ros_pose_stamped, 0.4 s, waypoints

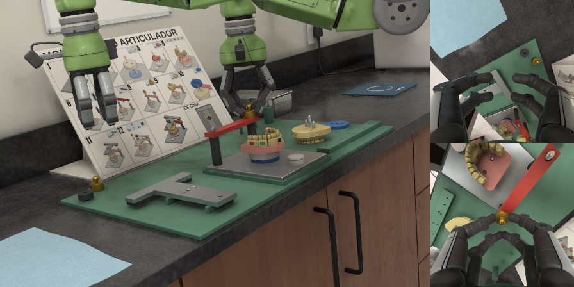R 539 82 100, 0 0 -100, 78 62 0, 17, tips 18 -16 145, 18 17 145, -18 4 145, -18 -5 145. L 569 421 148, 0 0 -100, 88 -48 0, 29, tips 18 23 131, 18 -22 130, -18 -22 131, -18 23 131. Base. Camera -199 929 327, 68 -68 -25, -72 -68 -13
right_pose: {position: {x: 0.5394, y: 0.0821, z: 0.1000}, orientation: {x: 0.434, y: 0.901, z: 0.000, w: 0.001}}
right_gripper: {position: 0.0170}
right_thumb: {thumb_x: 0.0180, thumb_y: -0.0165, thumb_z: 0.1452}
right_index: {index_x: 0.0184, index_y: 0.0165, index_z: 0.1452}
right_middle: {middle_x: -0.0184, middle_y: 0.0045, middle_z: 0.1451}
right_ring: {ring_x: -0.0184, ring_y: -0.0046, ring_z: 0.1449}
left_pose: {position: {x: 0.5693, y: 0.4208, z: 0.1483}, orientation: {x: 0.859, y: 0.512, z: -0.002, w: 0.001}}
left_gripper: {position: 0.0286}
left_thumb: {thumb_x: 0.0184, thumb_y: 0.0225, thumb_z: 0.1306}
left_index: {index_x: 0.0184, index_y: -0.0221, index_z: 0.1305}
left_middle: {middle_x: -0.0184, middle_y: -0.0223, middle_z: 0.1307}
left_ring: {ring_x: -0.0184, ring_y: 0.0226, ring_z: 0.1306}
base: {forward: 0.0000, left: 0.0000, turn_left: 0.000}

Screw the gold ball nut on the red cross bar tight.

right_pose: {position: {x: 0.5379, y: 0.0812, z: 0.1009}, orientation: {x: 0.480, y: 0.877, z: -0.001, w: 0.001}}
right_gripper: {position: 0.0026}
right_thumb: {thumb_x: 0.0187, thumb_y: 0.0136, thumb_z: 0.1285}
right_index: {index_x: 0.0184, index_y: -0.0248, index_z: 0.1186}
right_middle: {middle_x: -0.0184, middle_y: -0.0347, middle_z: 0.1140}
right_ring: {ring_x: -0.0184, ring_y: 0.0342, ring_z: 0.1141}
left_pose: {position: {x: 0.5691, y: 0.4208, z: 0.1484}, orientation: {x: 0.859, y: 0.512, z: -0.002, w: 0.001}}
left_thumb: {thumb_x: 0.0184, thumb_y: 0.0221, thumb_z: 0.1300}
left_index: {index_x: 0.0184, index_y: -0.0223, index_z: 0.1306}
left_middle: {middle_x: -0.0184, middle_y: -0.0222, middle_z: 0.1308}
left_ring: {ring_x: -0.0184, ring_y: 0.0220, ring_z: 0.1309}
base: {forward: -0.0001, left: 0.0000, turn_left: 0.000}
